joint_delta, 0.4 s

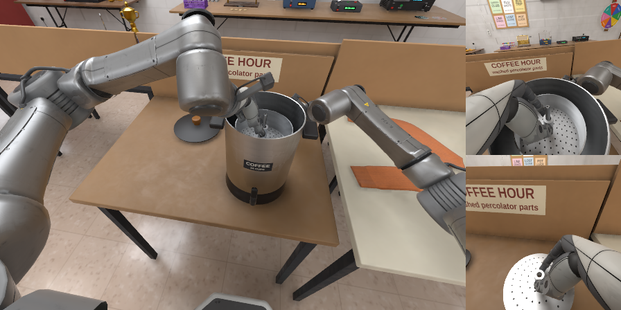R joints 53 38 -38 81 -130 56 -119, 761 -78 64, 9 53 -84, 98 -17 0, 9, tips 15 31 134, 17 64 136, 7 48 68, -11 46 60. L joints 74 47 -47 125 -126 89 -75, 532 0 222, 10 -49 -87, -98 -18 -2, 10, tips 15 -31 134, 17 -66 136, 7 -49 67, -11 -47 60. Torso joints 560. Camera 135 11 538, 67 10 -73, 15 -99 0

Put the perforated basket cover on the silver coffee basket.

R578530527525562590495491t502512497i502487496m500500500r500501500 L557515554459583530463511t499508500i500490500m500500502r500503506 T499
